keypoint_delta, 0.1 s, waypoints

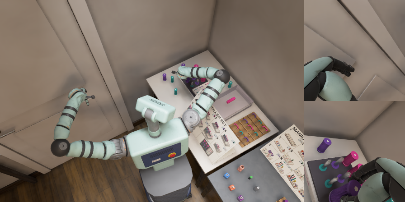R 149 1458 1020, 0 100 -1, 59 1 81, 25, tips 13 20 104, 18 57 106, 4 59 105. L -521 1243 746, 0 100 0, 32 0 -95, 81, tips 13 10 103, 18 -89 104, 3 -90 105. Base. Camera 1617, -7 87 49, 100 8 0

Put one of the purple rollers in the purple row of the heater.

R569501518515500511486499495t501513497i499492498m500497499 L499500500500500499500501499 B500500500
